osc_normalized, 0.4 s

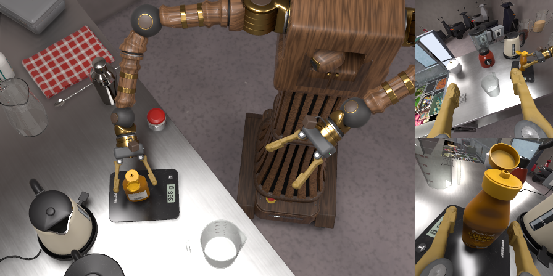R 506 -552 101, 87 29 -40, 32 -95 0, 100. L 527 -142 426, 56 -71 -43, -80 -60 -5, 100. Camera 1053 -263 1642, -43 -5 -90, -12 99 0

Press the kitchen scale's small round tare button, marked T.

[-0.306, -0.021, -0.011, -0.012, 0.156, -0.157, -1.00, 0.000, 0.000, 0.000, 0.000, 0.000, 0.000, -1.00]
